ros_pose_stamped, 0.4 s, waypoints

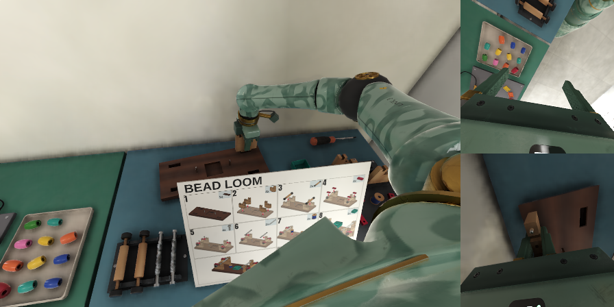R 509 -348 48, -1 0 -100, -96 28 1, 16. L 342 310 310, -7 0 -100, -99 16 7, 110. Base. Head -31 50. Camera 105 -39 613, 55 -32 -77, -51 -86 0
right_pose: {position: {x: 0.5094, y: -0.3480, z: 0.0481}, orientation: {x: 0.600, y: -0.800, z: -0.004, w: 0.001}}
right_gripper: {position: 0.0157}
left_pose: {position: {x: 0.3419, y: 0.3100, z: 0.3100}, orientation: {x: 0.649, y: -0.760, z: -0.023, w: 0.024}}
left_gripper: {position: 0.1100}
base: {forward: 0.0000, left: 0.0000, turn_left: 0.000}
head: {pan: -0.535, tilt: 0.881}

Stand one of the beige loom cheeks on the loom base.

right_pose: {position: {x: 0.5092, y: -0.3486, z: 0.0350}, orientation: {x: 0.598, y: -0.801, z: 0.002, w: 0.001}}
right_gripper: {position: 0.0001}
left_pose: {position: {x: 0.3420, y: 0.3101, z: 0.3100}, orientation: {x: 0.649, y: -0.760, z: -0.023, w: 0.024}}
head: {pan: -0.537, tilt: 0.879}
